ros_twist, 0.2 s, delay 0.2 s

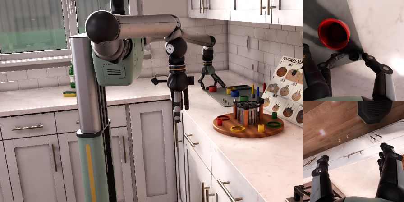R 338 -357 193, 0 0 -100, 0 100 0, 126, tips 0 -75 145, 23 74 147, 0 74 147, -23 74 147. L 435 748 26, -1 0 -100, -99 15 1, 42, tips 0 31 145, 23 -103 129, 0 -29 147, -23 -102 129. Base. Camera 455 -1612 573, -16 95 -26, 99 15 -7

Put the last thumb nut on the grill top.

right_twist: {linear: {x: 0.000, y: 0.000, z: 0.000}, angular: {x: 0.00, y: 0.00, z: 0.00}}
right_gripper: {position: 0.126}
right_thumb: {thumb_x: 0.000, thumb_y: 0.000, thumb_z: 0.000}
right_index: {index_x: 0.000, index_y: 0.000, index_z: 0.000}
right_middle: {middle_x: 0.000, middle_y: 0.000, middle_z: 0.000}
right_ring: {ring_x: 0.000, ring_y: 0.000, ring_z: 0.000}
left_twist: {linear: {x: -0.001, y: 0.001, z: 0.002}, angular: {x: 0.00, y: 0.00, z: 0.00}}
left_gripper: {position: 0.038}
left_thumb: {thumb_x: 0.000, thumb_y: -0.021, thumb_z: 0.000}
left_index: {index_x: 0.000, index_y: 0.000, index_z: 0.000}
left_middle: {middle_x: 0.000, middle_y: 0.022, middle_z: 0.000}
left_ring: {ring_x: 0.000, ring_y: 0.000, ring_z: 0.000}
cmd_vel: {linear: {x: 0.000, y: 0.000}, angular: {z: 0.00}}
